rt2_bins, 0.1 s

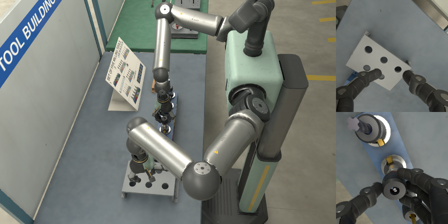R 419 -71 172, 0 1 -100, 93 -37 0, 33, tips 0 -23 144, 23 16 145, 0 28 147, -23 17 145. L 452 351 315, 1 0 -100, 85 52 1, 32, tips 0 26 145, 23 -103 129, 0 -24 146, -23 -102 129. Base. Camera 259 891 1346, 9 -65 -75, -99 -9 -5

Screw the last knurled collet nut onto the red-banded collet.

0 128 128 124 128 128 128 218 128 128 128 128 128 128 128 128 128 128 128 128 128 128 128 128 128 128 190 128 128 128 128 128 128 128 128 128 128 128 128 128 128 128
